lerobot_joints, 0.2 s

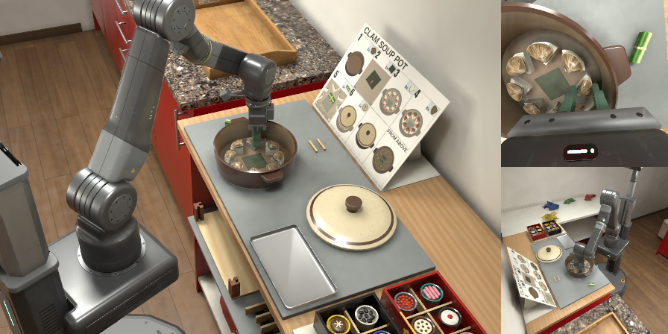R joints -10 41 86 0 54 52, 567 19 54, 0 0 -100, 68 74 0, 29. Torso joints 441. Base. Camera -408 -944 1179, 52 53 -67, 72 -69 2
{"j1.pos": -9.5, "j2.pos": 40.5, "j3.pos": 85.7, "j4.pos": 0.0, "j5.pos": 53.8, "j6.pos": 52.0, "grip.pos": 26, "t1.pos": 440.9, "forward.pos": 0.0, "left.pos": 0.0, "turn_left.pos": 0.0}

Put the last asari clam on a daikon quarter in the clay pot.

{"j1.pos": -9.5, "j2.pos": 40.5, "j3.pos": 85.7, "j4.pos": 0.0, "j5.pos": 53.8, "j6.pos": 52.0, "grip.pos": 33, "t1.pos": 440.9, "forward.pos": -0.1, "left.pos": 0.0, "turn_left.pos": 0.0}
